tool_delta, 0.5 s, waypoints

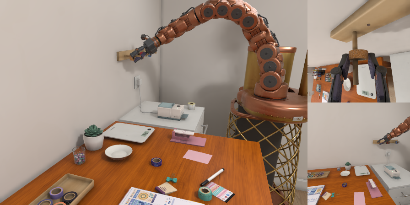R -107 125 1289, -80 55 -24, 25 67 70, 37. Camera 474, 0 29 96, 100 -1 0

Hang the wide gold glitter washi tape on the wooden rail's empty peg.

R501500502500500500521
